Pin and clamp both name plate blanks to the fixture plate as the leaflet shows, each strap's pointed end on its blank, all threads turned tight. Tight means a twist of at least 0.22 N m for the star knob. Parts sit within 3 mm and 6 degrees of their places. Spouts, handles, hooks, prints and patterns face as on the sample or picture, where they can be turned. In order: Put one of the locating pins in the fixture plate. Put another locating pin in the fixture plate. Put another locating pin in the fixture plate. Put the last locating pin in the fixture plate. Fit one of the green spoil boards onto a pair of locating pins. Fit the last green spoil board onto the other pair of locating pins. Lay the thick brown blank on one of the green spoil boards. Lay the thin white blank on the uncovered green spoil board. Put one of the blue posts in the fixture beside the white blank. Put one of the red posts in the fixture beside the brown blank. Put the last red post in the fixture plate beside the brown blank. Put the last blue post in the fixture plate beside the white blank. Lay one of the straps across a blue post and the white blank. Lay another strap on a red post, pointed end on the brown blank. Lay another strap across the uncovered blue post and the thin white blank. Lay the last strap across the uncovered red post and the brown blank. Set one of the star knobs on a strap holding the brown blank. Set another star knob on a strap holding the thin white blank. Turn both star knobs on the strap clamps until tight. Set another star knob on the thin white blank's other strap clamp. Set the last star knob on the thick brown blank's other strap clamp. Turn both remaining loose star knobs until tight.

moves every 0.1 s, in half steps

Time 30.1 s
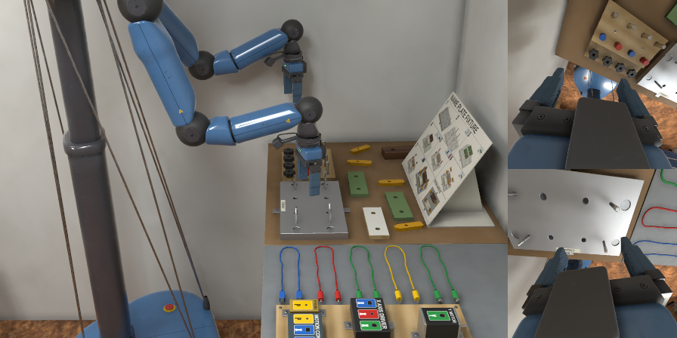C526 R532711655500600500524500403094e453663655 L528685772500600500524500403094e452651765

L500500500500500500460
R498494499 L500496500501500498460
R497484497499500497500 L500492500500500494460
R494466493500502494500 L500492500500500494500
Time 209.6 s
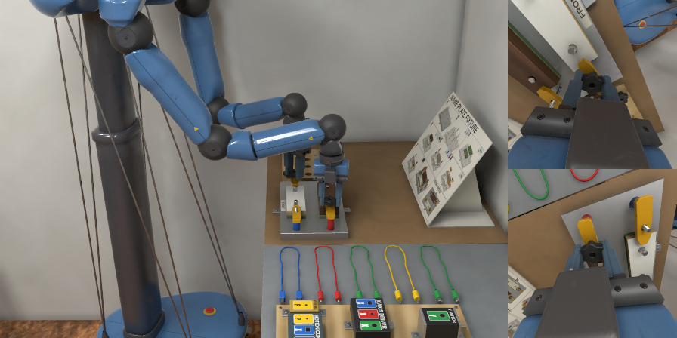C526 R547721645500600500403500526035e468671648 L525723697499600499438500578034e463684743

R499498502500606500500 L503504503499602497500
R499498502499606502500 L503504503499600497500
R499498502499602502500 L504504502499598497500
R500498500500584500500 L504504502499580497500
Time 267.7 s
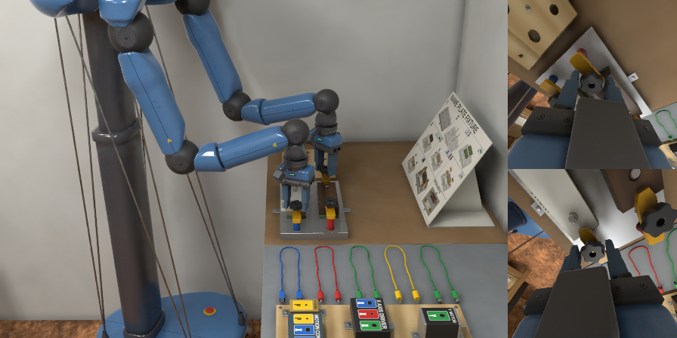C526 R523723646500600501595500469045e445682649 L549720696501600500569500428044e481678735

R498500499500390500500 L498498499498390499500
R498500499500390500500 L500500500499390502500
R499500502500394500500 L500500500499394502500
R500500500500416500500 L500500500500416500500
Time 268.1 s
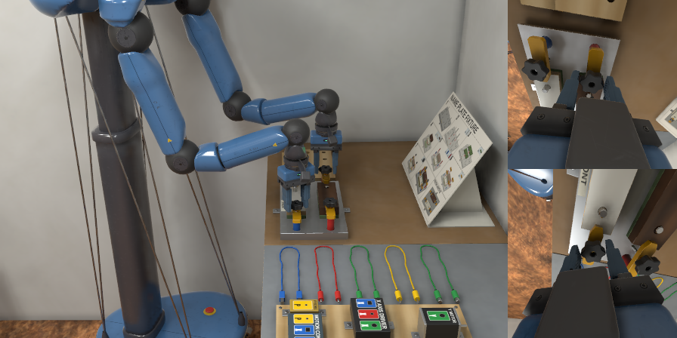C526 R523723646500600501588500548045e445682649 L549720696500600500600500501044e481678735

R500500500500442500480 L499500502500442500480
R500498500500468500500 L500500500500466500500
R500498500500486500500 L500500500500486500500
L500498500500496500500
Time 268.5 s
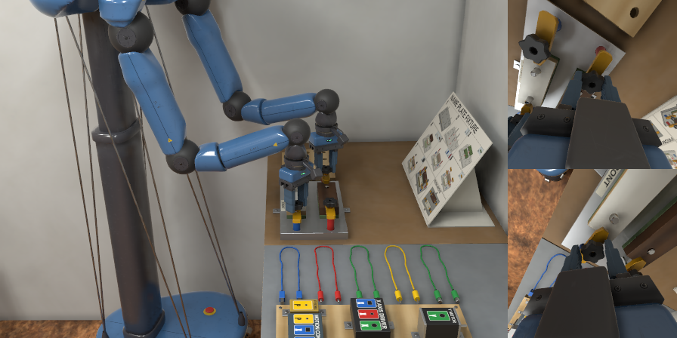C526 R523723646499600501570500572036e445682649 L549720696500600500595500530035e481678735

R498500499
hold
hold
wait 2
R498500499498544499500 L500498500500544500500
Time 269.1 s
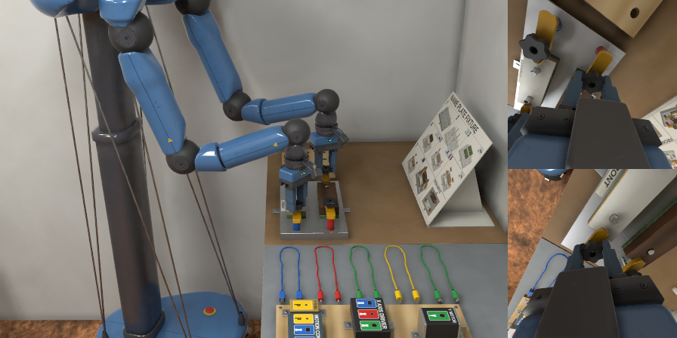C526 R523723646500600500572500569035e445682649 L549720696500600500596500527035e481678735

R498500499498586499500 L500498500501586498500
R498500499500602500500 L500498500501602498500
R498500499500604500500 L500498500500604500500
R498500499498604499500 L500498500501604498500
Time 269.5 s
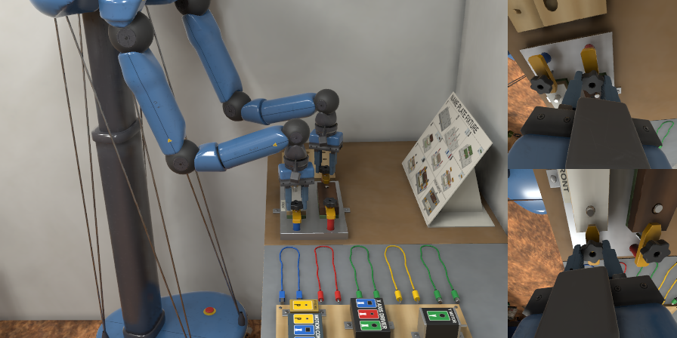C526 R523723646500600501600500499035e445682649 L549720696500600500588500453035e481678735

R498500499500604500500 L500498500501604498500
R498500499500602500500 L500498500500602500500
R498500499499602502500 L500498500501602498500
R498500499500604500500 L502498501501604498500
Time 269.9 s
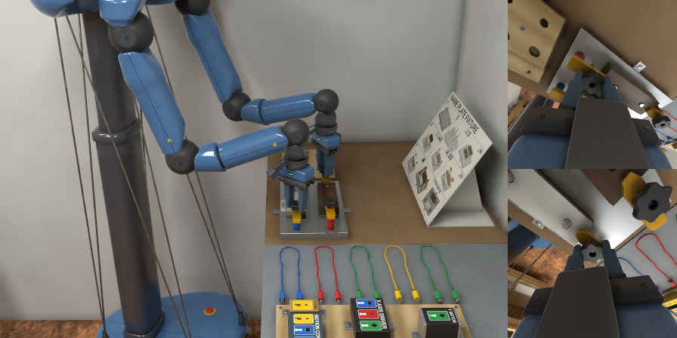C526 R523723646501600500571500429035e445682649 L549720696500600500529500404035e481678735

R498500499500604500500 L503498499501604498500
R498500499499604502500 L503498499501604498500
R498500499499602502500 L501498498501602498500
R498500499500604500500 L501498498501602498500
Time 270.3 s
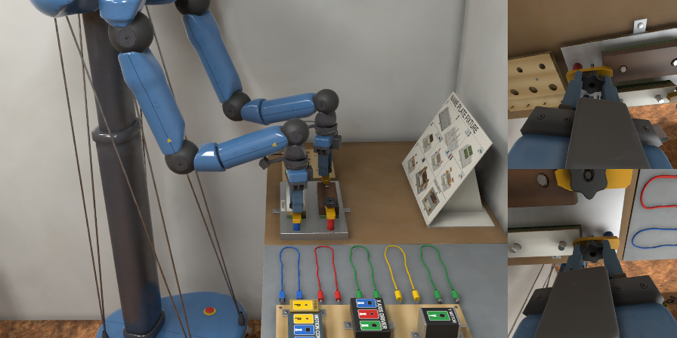C526 R523724646501600500500500400035e445682649 L549721696500600500454500411035e481678735

R498500499499604502500 L501498498501604498500
R498500499499602502500 L501498498499604497500
R498500499500604500500 L501498498499604497500
R498498499500604500500 L501498498501604498500
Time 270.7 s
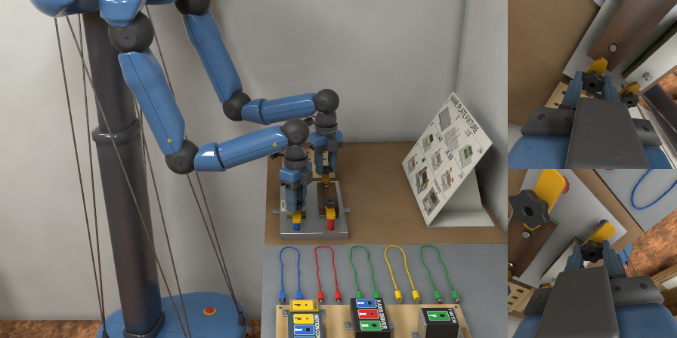C526 R523724646501600500430500429035e445682649 L549721696500600500405500470035e481678736

R498498499500602500500 L501498498501604498500
R498498499500602500500 L501498498499602497500
R498498499500604500500 L499498497499602497500
R498498499500604500500 L499498497499604497500
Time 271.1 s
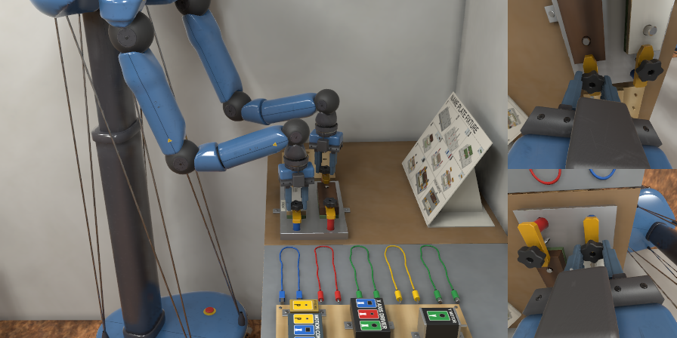C526 R523724646500600499400500499035e445682649 L549721696500600500411500545035e481678735

R498498499500604500500 L499498497499604497500
R498498499500604500500 L499496497499604497500
R498498499500602500500 L499496497498604499500
R498498499500602500500 L499496497498604499500
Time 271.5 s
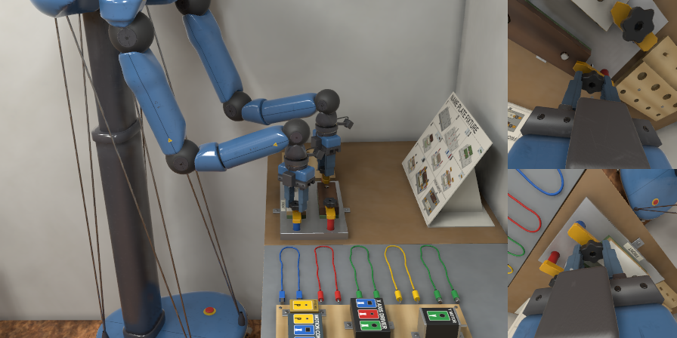C526 R523724646500600500428500569035e445682649 L549721696500600500469500595034e481678735

R498498499500600500500 L499496497499598497500
R498498499500582500500 L498496499498582499500
R498498499500558500510 L498496499498558499510
hold
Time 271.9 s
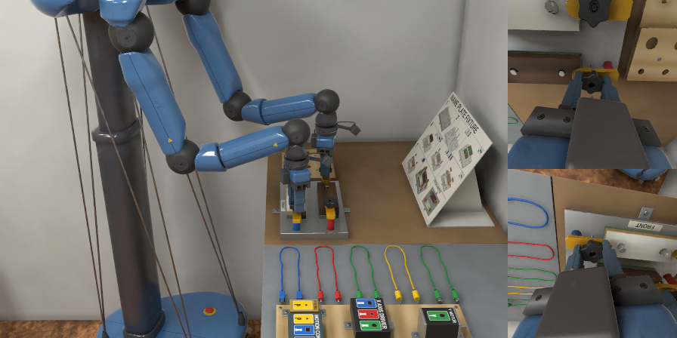C526 R523724646499600500474500597035e445682649 L549721696500600500522500598035e481678735

R498498499500494500500 L498496499498494499500
R498498499500450500500 L498496499498450499500
R498498499500416500500 L498496499498416499500
R498498499500402500500 L498500499500400500500
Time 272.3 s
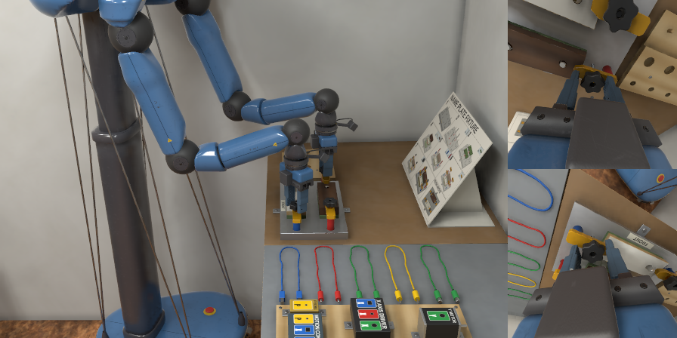C526 R523723646500600500436500577045e445682649 L549720696501600500479501598045e481678735

R500500500500398500500 L500502500500398500500
R500500500500398500500 L500500500500398500500
R500500500500398500500 L499500502499398502500
R499500502500398500500 L500500500497398501500
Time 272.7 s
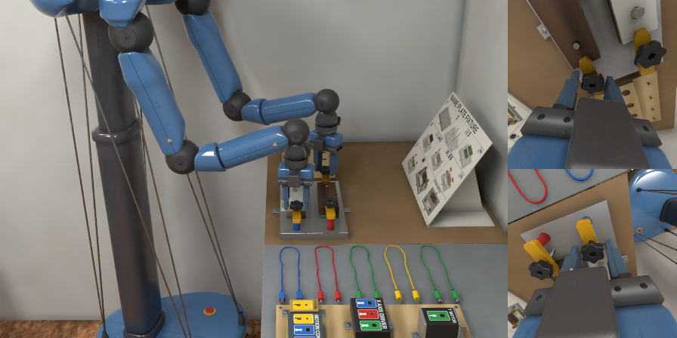C526 R523724646500600499400500510045e445682649 L549720696500600500416500555045e481678735

R499500502500400500500 L500498500498398499500
R500498500500400500500 L497498501500398500500
R500498500500398500500 L498500499500398500500
R500500500500398500500 L500500500500398500500
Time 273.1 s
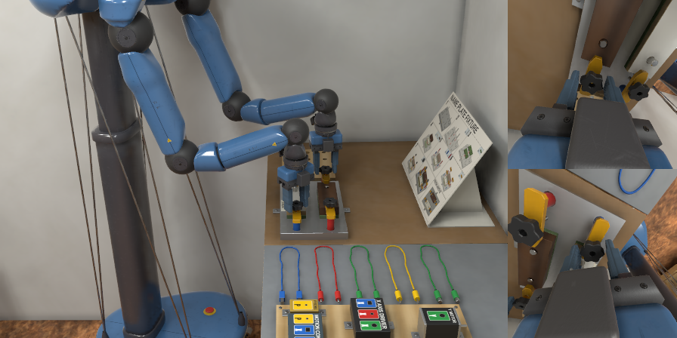C526 R523723646500600500422500438045e445682649 L549720696501600499402501481045e481678736

R500500500500398500500 L500500500499398502500
R500500500500398500500 L500498500499398502500
R500500500500398500500 L500498500500398500500
R500498500499398502500 L500500500500398500500
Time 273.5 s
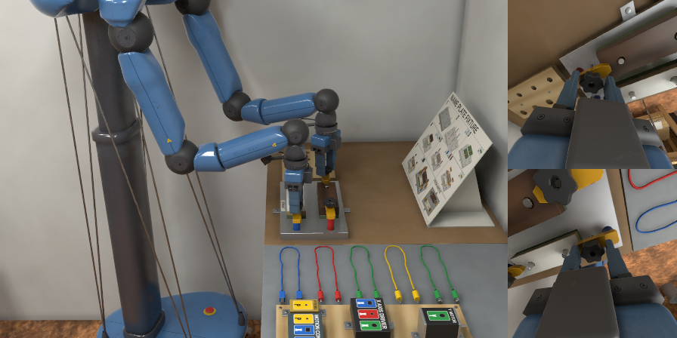C526 R523724646500600500487500401045e445682649 L549720696501600500443500418045e481678735

R500498500500400500500 L500500500498398499500
R500500500500400500500 L500500500498398499500
R498500499500398500500 L499500502499398502500
R500498500500398500500 L499498502499398502500
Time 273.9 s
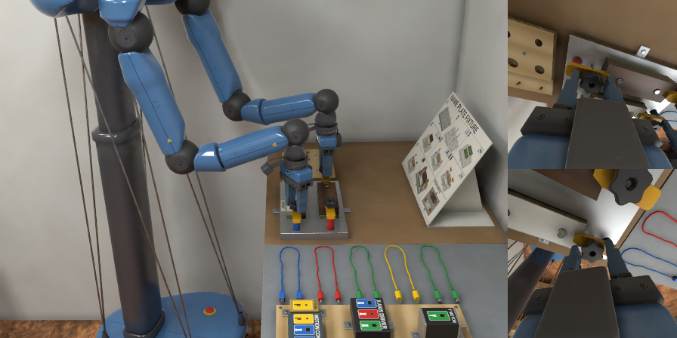C526 R523723646500600500560500420045e445682649 L549720696500600500517500401045e481678735

R500500500500398500500 L500498500500398500500
R500500500500398500500 L498500499500398500500
R497500501500398500500 L498500499500398500500
R497498501500398500500 L500500500498398499500
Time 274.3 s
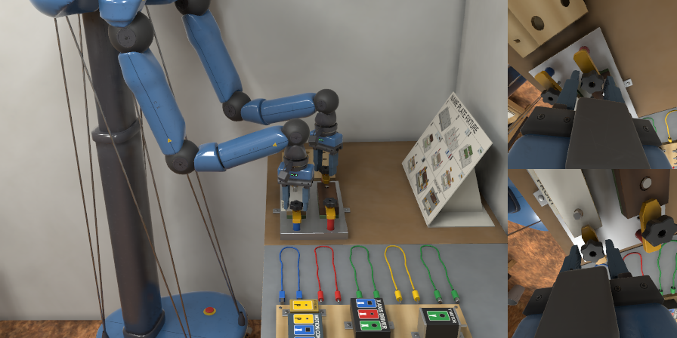C526 R523724646500600501599500484045e445682649 L549720696501600500581500441045e481678735

R500498500500398500500 L500500500498398499500
R500500500500400500500 L500498500500398500500
R500500500500404500500 L500498500499402502500
R500500500500420500500 L500500500500420500500
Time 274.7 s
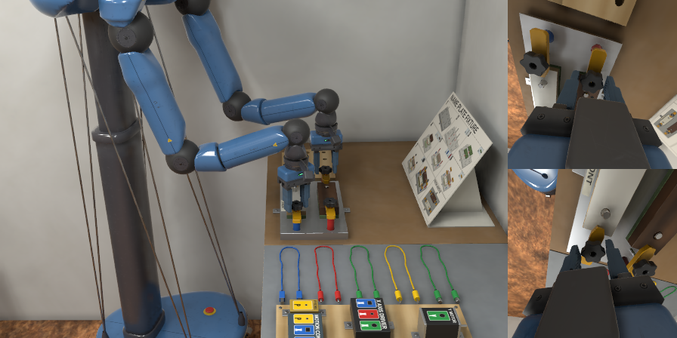C526 R523723646500600500584500554045e445682649 L549720696500600500599500511045e481678735

R500500500500444500480 L500500500500444500480
R500500500500468500500 L498500499500468500500
R500498500501486498500 L500498500500486500500
R500498500501494498500 L500500500500496500500
